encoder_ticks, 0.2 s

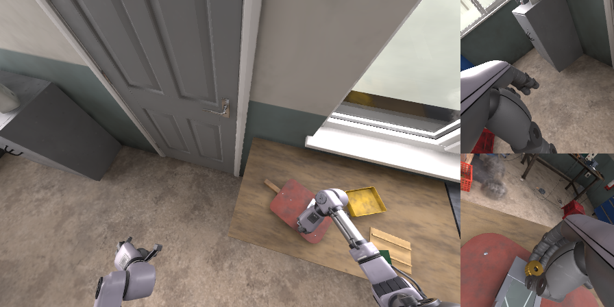R joints -17 30 92 62 -94 -123, 202 -378 56, 1 0 -100, -52 86 -1, 17, tips 14 30 124, 22 62 125, 5 61 124, -12 43 55, -28 40 50. L joints -32 26 130 164 75 -107, 294 325 179, 13 2 -99, -61 -79 -9, 96, tips 15 12 123, 26 -105 124, 5 -106 125, -16 -106 122, -40 -102 103. Torso joints 659. Base. Head -15 63. Camera 221 -16 952, 44 -12 -89, -26 -97 0
1853,2393,3100,2748,977,645,17,14,30,124,22,62,125,5,61,124,-12,43,55,-28,40,50,1687,2341,3523,3910,2906,832,96,15,12,123,26,-105,124,5,-106,125,-16,-106,122,-40,-102,103,659,0,0,2048,1878,2764

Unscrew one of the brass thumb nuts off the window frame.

1913,2300,3076,2535,804,406,2,18,62,110,20,45,119,5,47,118,-12,43,55,-27,40,51,1687,2342,3523,3912,2906,833,96,15,12,123,26,-105,124,5,-106,125,-16,-106,122,-40,-102,103,659,0,0,2048,1879,2764
